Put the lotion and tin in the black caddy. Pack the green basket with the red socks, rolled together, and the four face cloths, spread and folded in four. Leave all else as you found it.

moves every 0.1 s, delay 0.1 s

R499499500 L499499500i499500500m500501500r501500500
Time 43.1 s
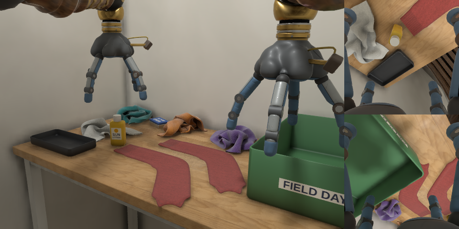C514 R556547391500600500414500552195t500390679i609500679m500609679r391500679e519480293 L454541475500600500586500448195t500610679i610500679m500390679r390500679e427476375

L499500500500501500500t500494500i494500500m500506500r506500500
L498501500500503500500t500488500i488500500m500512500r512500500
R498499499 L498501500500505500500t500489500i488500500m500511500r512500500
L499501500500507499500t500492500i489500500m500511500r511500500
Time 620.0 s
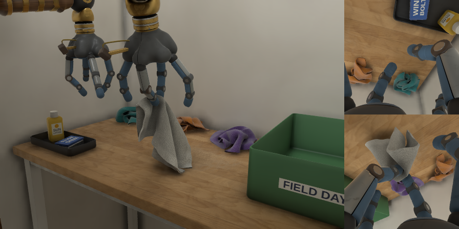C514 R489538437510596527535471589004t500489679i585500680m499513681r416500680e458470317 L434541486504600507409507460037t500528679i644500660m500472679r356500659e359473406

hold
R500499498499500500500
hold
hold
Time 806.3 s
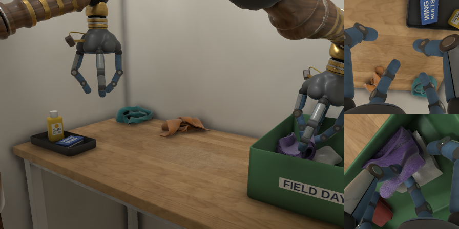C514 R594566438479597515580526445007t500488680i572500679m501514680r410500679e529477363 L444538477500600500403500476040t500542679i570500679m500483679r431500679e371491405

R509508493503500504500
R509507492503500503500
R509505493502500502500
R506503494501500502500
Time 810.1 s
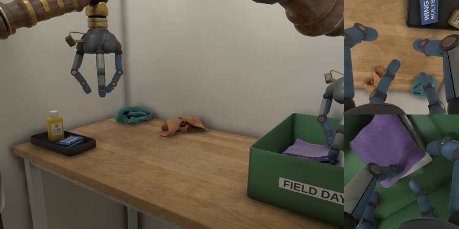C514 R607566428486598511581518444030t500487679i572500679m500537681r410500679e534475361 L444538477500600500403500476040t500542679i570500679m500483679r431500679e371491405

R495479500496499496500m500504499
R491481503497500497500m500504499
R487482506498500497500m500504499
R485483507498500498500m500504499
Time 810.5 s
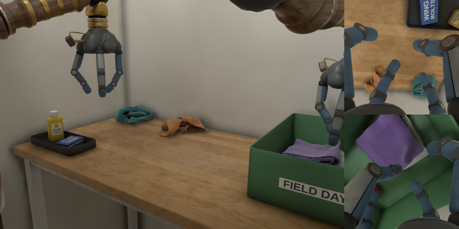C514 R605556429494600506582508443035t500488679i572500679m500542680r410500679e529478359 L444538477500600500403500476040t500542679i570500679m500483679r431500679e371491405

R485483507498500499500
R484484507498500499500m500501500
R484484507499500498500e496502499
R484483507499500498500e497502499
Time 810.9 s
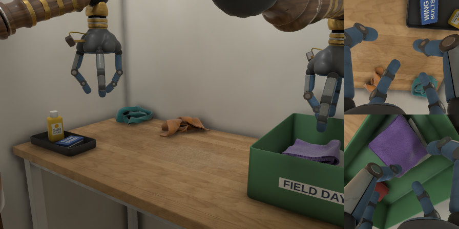C514 R599549432497600503582505443038t500488679i572500679m500545679r410500679e525480359 L444538477500600500403500476040t500542679i570500679m500483679r431500679e371491405

R485484507499500499500
R486485507499500499500
R487486506499500499500
R489489505
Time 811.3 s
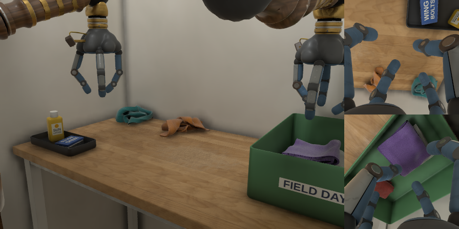C514 R593542435499600502582502443037t500488679i572500679m500545679r410500679e522482359 L444538477500600500403500476040t500542679i570500679m500483679r431500679e371491405

R493493503499500500500
R496496501
hold
R499499499
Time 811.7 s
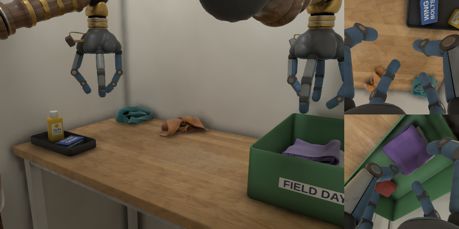C514 R591540436499600501582501443037t500488679i572500679m500545679r410500679e521482359 L444538477500600500403500476040t500542679i570500679m500483679r431500679e371491405

hold
R498499499 L500500499500501500500t500497500i532500500m500489500r468500500
R494498498501499499500 L504501501500503500500t500491500i576500478r423500479
R489498497 L508503504500504500500t500488500
R484498495502498499500 L514506508500506500500t500497500i540500479m500498500
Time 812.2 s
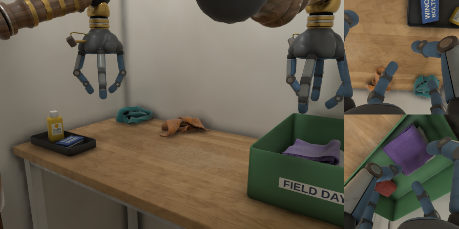C514 R589540436500600502583501444037t500488679i572500679m500545679r410500679e520482359 L445538477500600499402500479042t500536679i623500672m500474678r376500673e372491406

R480497493503498499500 L519507510501509500500t500499498i509500494m500506498r491500493
R476497492504498499500 L523508512501511500500t500497500i503500498m500499501r497500497
R473497491504497499500 L525509513501512500500t500496499m500502499r499500499
R472497491504497499500 L526509513501512500500t500492498i497500502m500508496r502500501
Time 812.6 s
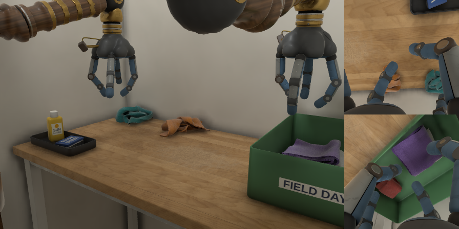C514 R580539433502600507585502447037t500488679i572500679m500545679r410500679e510486354 L455542483500600499400500493037t500531678i646500658m500475678r355500659e383491407

R472497492504497500500 L526509513501512500500t500499501i500500499m500498501r499500499
R473498492503497500500 L526509513501512500500t500500501i502500498m500499500r499500499
R473498492503497499500 L526509513501511500500t500501502i503500497m500493503r498500498
R472498493504497499500 L526510513501511500500t500499500
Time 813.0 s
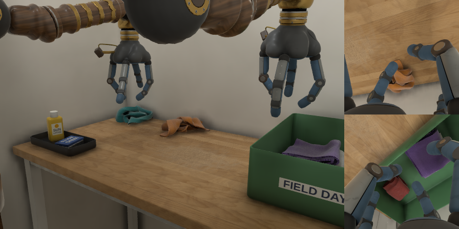C514 R568538430502599513587504451037t500488679i572500679m500545679r410500679e497490348 L467547489499600499401500512033t500529679i641500662m500476677r355500658e398489409

R471499494504497499500 L526511513501512499500i503500497
R472500495504497498500 L524512512501511499500i506500494
R472500495504497498500 L523514511501510500500
R472499495504497499500 L523517510501509500500
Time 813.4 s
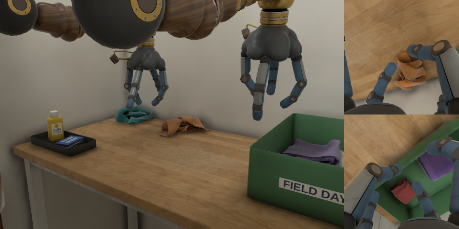C514 R558537428504598519589505455037t500488679i572500679m500545679r410500679e483491342 L477552494500600499404500528035t500528679i639500663m500472679r354500657e411485414

R471499495504496499500 L522518509502509499500
R472500496504496498500 L522519508502509499500
R472500495504497498500 L521520508501508499500e523488511
R474500495503497499500 L520518507501508499500
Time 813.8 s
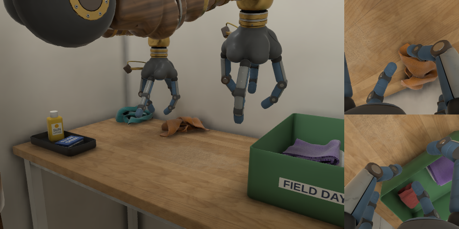C514 R544537426505596526592505461037t500488679i572500679m500545679r410500679e469490336 L489561499499600500410499543036t500528679i640500663m500472679r354500657e421481419

R477500496503498499500 L517515506501507499500
R482500497503498499500 L513512505501505499500
R487499498 L509508504501503499500
R492499499 L503504502501502500500
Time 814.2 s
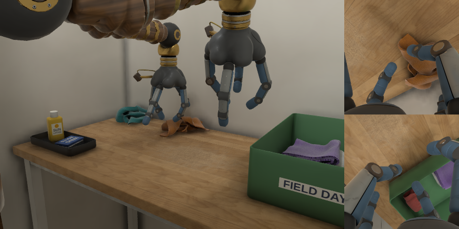C514 R535537424506595530593506464037t500488679i572500679m500545679r410500679e458488331 L496568502500600500414500551036t500528679i640500663m500472679r354500657e430476424

hold
hold
hold
L499502499
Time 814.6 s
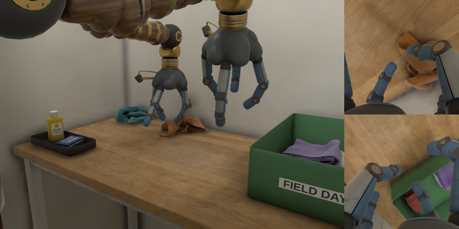C514 R534537425506595531593506464037t500488679i572500679m500545679r410500679e457488330 L497569502499600500415499552036t500528679i640500663m500472679r354500657e431475425

L500504500
L500507500
L499509500
L498512500
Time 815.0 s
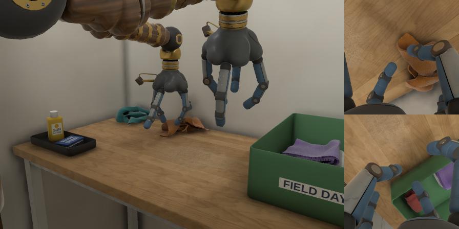C514 R534537425506595530593506464037t500488679i572500679m500545679r410500679e457488330 L497571502499600500415499552036t500528679i640500663m500472679r354500657e431475426

L499512501
L499513500
L499512500
L499511501
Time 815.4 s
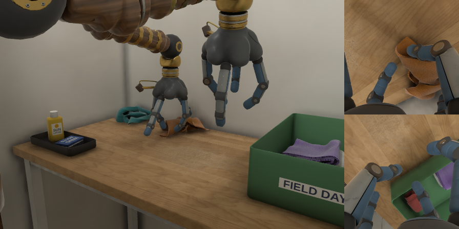C514 R534537425506595530593506464037t500488679i572500679m500545679r410500679e457488330 L497578503499600500415499552036t500528679i640500663m500472679r354500657e432473428

L499510500
L499508499
L499505500
hold
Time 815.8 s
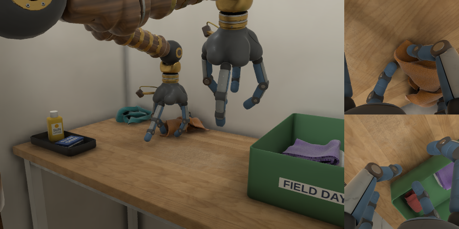C514 R534537425506595530593506464037t500488679i572500679m500545679r410500679e457488330 L497582503499600500415499552035t500528679i640500663m500472679r354500657e433472431

hold
Lt500501501
hold
Lt500499501m500503500
Lt500496501m500505500
Lt500495500m500506500
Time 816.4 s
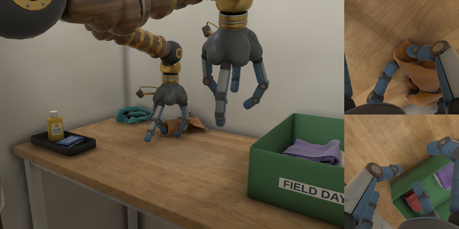C514 R534537425506595530593506464037t500488679i572500679m500545679r410500679e457488330 L497582503499600500415499552034t500527679i640500663m500473679r354500657e433472431

Lt500495500m500506500
Lt500495500m500506500
Lt500495500m500506499
Lt500495500m500506499
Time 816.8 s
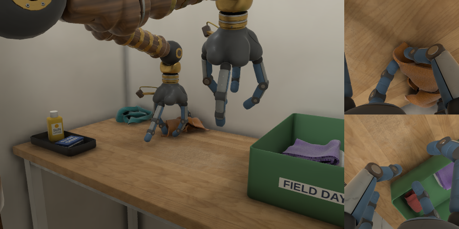C514 R534537425506595530593506464037t500488679i572500679m500545679r410500679e457488330 L497582503499600501415499552019t500519679i640500663m500481679r354500657e433472431

Lt500495500m500506500
Lt500495500m500505500
Lt500495500m500505500
Lt500495500m500506499
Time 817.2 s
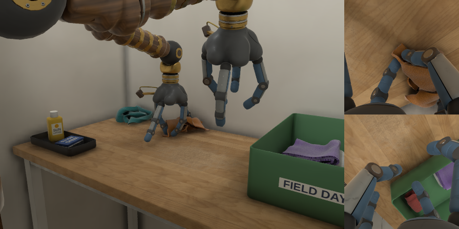C514 R534537425506595530593506464037t500488679i572500679m500545679r410500679e457488330 L497582503499600500415499552006t500513679i640500663m500487679r354500657e433472431

Lt500497500m500507499
Lt500500499m500508500
Lt500496498m500506497
Lt500491496i503500497m500511493r503500503
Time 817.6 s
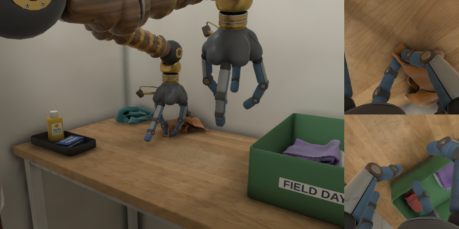C514 R534537424506595530593506464037t500488679i572500679m500545679r410500679e457488330 L498582503499600500415499552004t500513680i640500663m500489682r354500657e433472431

Lt500489495i498500501m500512491r507500506
Li495500504m500513492r508500506
Li495500504r508500506
Li497500502r508500506
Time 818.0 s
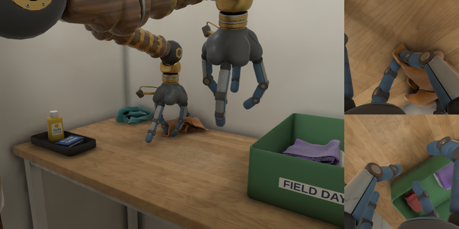C514 R534537425506595530593506464037t500488679i572500679m500545679r410500679e457488330 L497582503499600500415499552003t500510679i633500668m500488681r362500663e433472431

Li498500502r508500505
Li498500501r508500505
Li498500501r508500505
Lr508500505
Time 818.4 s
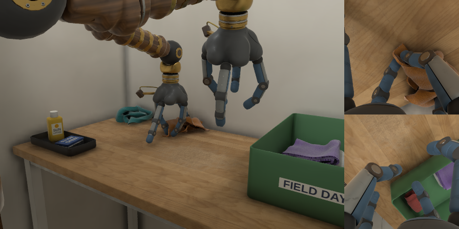C514 R534537424506595530593506464037t500488679i572500679m500545679r410500679e457488330 L497582503499600500415499552003t500510679i629500671m500488681r371500669e433472431

Lr508500504
Lr508500504
Lr507500504
Li505500497r505500503
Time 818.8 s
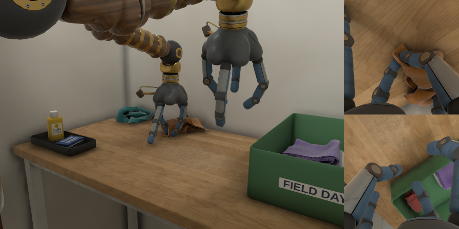C514 R534537425506595530593506464037t500488679i572500679m500545679r410500679e457488330 L497582503499600500415499552003t500510679i624500674m500488681r380500674e433472431

Lr504500502
hold
hold
hold
hold
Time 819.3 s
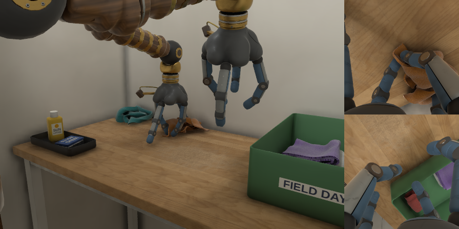C514 R534537424506595530593506464037t500488679i572500679m500545679r410500679e457488330 L497582503500600501415499552003t500510679i629500671m500488681r383500676e433472431

L498497498
L497491498
L497486498
L497481497
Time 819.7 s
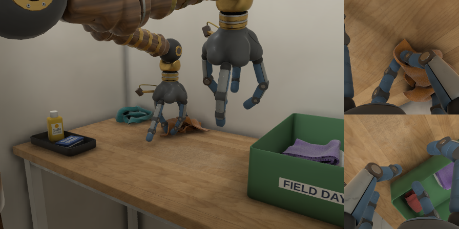C514 R534537425506595530593506464037t500488679i572500679m500545679r410500679e457488330 L497580503500600500415499552002t500510679i629500671m500488681r384500677e432473429

L497477496
L495476495
L494477494e496506489
Re498500503 L493477494500500500500e494506489
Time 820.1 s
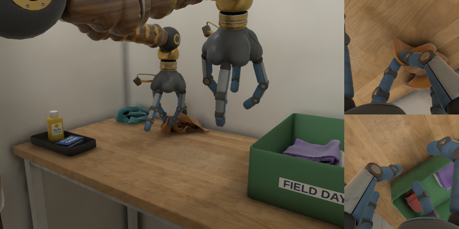C514 R534537424506595530593506464037t500488679i572500679m500545679r410500679e457488330 L496570501500600501415499552002t500510679i629500671m500488681r384500677e429476425

L491478492500500499500e490507489
L488480490501500499500
L486482489
L485482489501500500500
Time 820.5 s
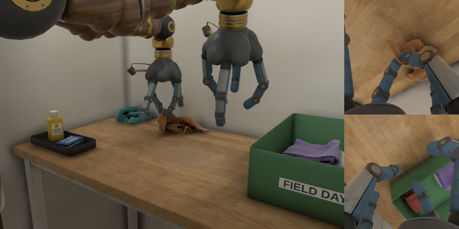C514 R534537425506595530593506464037t500488679i572500679m500545679r410500679e457488331 L491560498501600503415500552002t500510679i629500671m500488681r384500677e423480418

L485482488501500499500
L485482488
L486482488501500499500
L486482489
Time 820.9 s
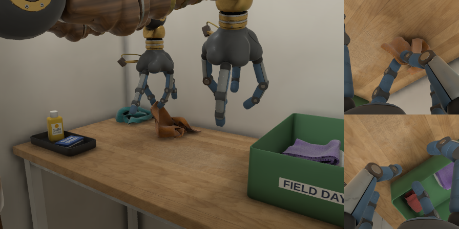C514 R534537425506595530593506464037t500488679i572500679m500545679r410500679e457488331 L486552493503600505415500552002t500510679i629500671m500488681r384500677e414485413

L485482488501500500500
L485482488501500500500
L486482488501500499500
L486482488
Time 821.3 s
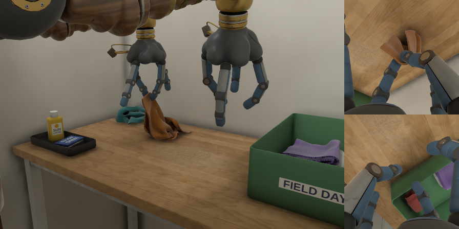C514 R534537425506595530593506464037t500488679i572500679m500545679r410500679e457488331 L480545488503600507415499552002t500510679i629500671m500488681r384500677e404488410

L486484489501500499500
L488486491
L491488493
L493492495500500500500
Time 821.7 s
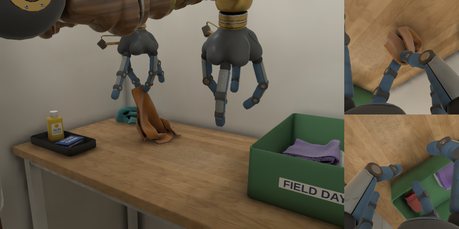C514 R534537425506595530593506464037t500488679i572500679m500545679r410500679e457488331 L475538484505599509415500552002t500510679i629500671m500488681r384500677e396490408

L497496497
hold
L499499499
hold
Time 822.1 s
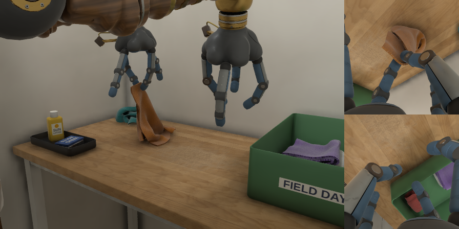C514 R534537425506595530593506464037t500488679i572500679m500545679r410500679e457488331 L473536482505599509415500552002t500510679i629500671m500488681r384500677e394490408

hold
hold
R499497499 L499497499
R499491499e499491501 L499491499e502491500
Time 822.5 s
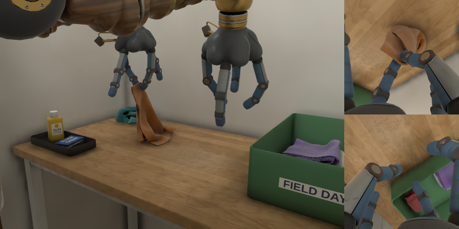C514 R534537425506595530593506464037t500488679i572500679m500545679r410500679e457488331 L473536482505599509415500552002t500510679i629500671m500488681r384500677e394490408

R499484499e499482501 L500484499e502482500
R499478499e501479501 L500477499e503478500
R499473499e502480501 L498473499e503479501
R500474499e502480501 L499474499e503479501
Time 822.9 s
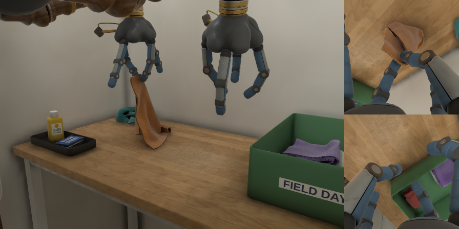C514 R534529424506595531593506464037t500488679i572500679m500545679r410500679e456482331 L473527482505599509415500552002t500510679i629500671m500488681r384500677e395484407

R500479499e502480501 L500479500e502479500
R499481500e501480500 L500481500e502479500
R499480500e501480500 L499479499e502479500
R499479499e501480500 L499478499e501480500
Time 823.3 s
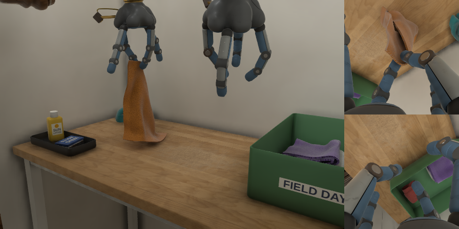C514 R534519425506595531593506464037t500488679i572500679m500545679r410500679e457473331 L473518482505599509415500552002t500510679i629500671m500488681r384500677e395474408

R499481499e501480500 L499481499e501480501
R499486499e500481500 L499487499e500481500
Re500489500 L499494499e500489500
hold
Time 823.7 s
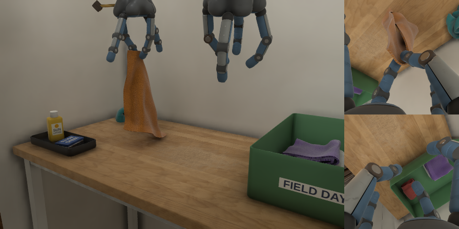C514 R534512424506595530593506464037t500488679i572500679m500545679r410500679e456464331 L473511482505599509415500552002t500510679i629500671m500488681r384500677e394465407

hold
hold
hold
hold
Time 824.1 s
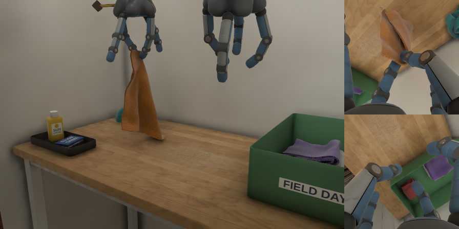C514 R534512425506595530593506464037t500488679i572500679m500545679r410500679e456463331 L473511482505599509415500552002t500510679i629500671m500488681r384500677e394465407

hold
hold
hold
hold
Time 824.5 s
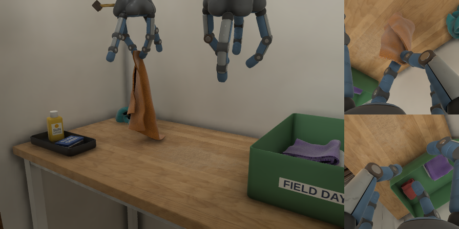C514 R534512424506595531593506464037t500488679i572500679m500545679r410500679e456463331 L473511482505599509415500552002t500510679i629500671m500488681r384500677e394465407

hold
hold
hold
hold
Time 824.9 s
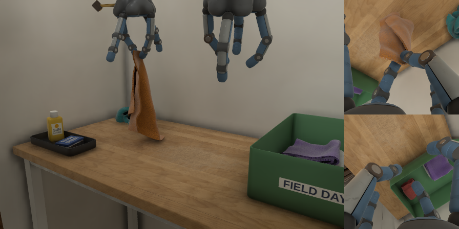C514 R534512424506595530593506464037t500488679i572500679m500545679r410500679e456463331 L473511482505599509415500552002t500510679i629500671m500488681r384500677e394465407

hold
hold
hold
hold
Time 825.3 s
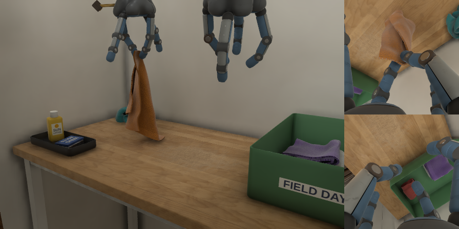C514 R534512424506595531593506464037t500488679i572500679m500545679r410500679e456463331 L473511482505599509415500552002t500510679i629500671m500488681r384500677e394465407

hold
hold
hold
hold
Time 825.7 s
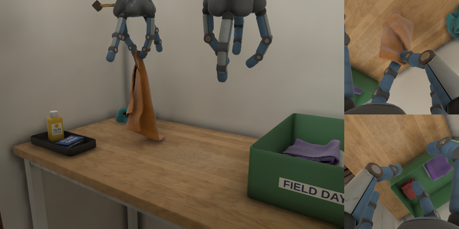C514 R534512424506595530593506464037t500488679i572500679m500545679r410500679e456463331 L473511482505599509415500552002t500510679i629500671m500488681r384500677e394465407

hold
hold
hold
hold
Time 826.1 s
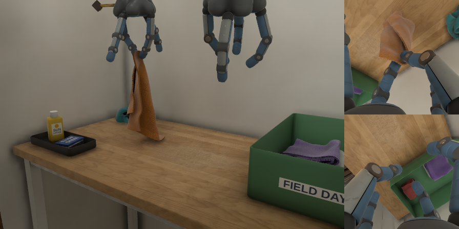C514 R534512424506595531593506464037t500488679i572500679m500545679r410500679e456463331 L473511482505599509415500552002t500510679i629500671m500488681r384500677e394465407

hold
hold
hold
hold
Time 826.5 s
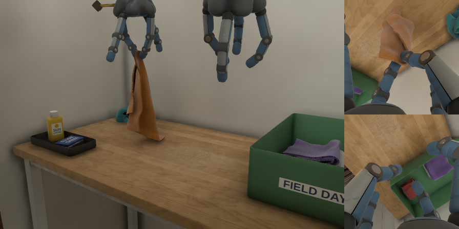C514 R534512424506595531593506464037t500488679i572500679m500545679r410500679e456463331 L473511482505599509415500552002t500510679i629500671m500488681r384500677e394465407

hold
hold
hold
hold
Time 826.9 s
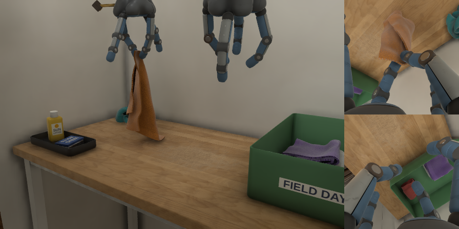C514 R534512424506595531593506464037t500488679i572500679m500545679r410500679e456463331 L473511482505599509415500552002t500510679i629500671m500488681r384500677e394465407

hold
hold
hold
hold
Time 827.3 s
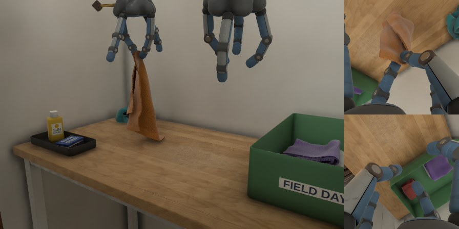C514 R534512424506595531593506464037t500488679i572500679m500545679r410500679e456463331 L473511482505599509415500552002t500510679i629500671m500488681r384500677e394465407

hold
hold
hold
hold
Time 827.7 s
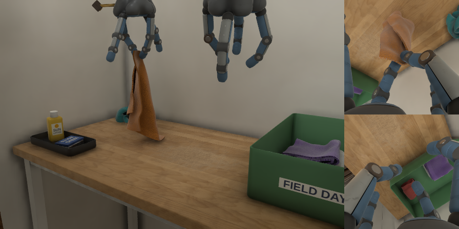C514 R534512424506595531593506464037t500488679i572500679m500545679r410500679e456463331 L473511482505599509415500552002t500510679i629500671m500488681r384500677e394465407

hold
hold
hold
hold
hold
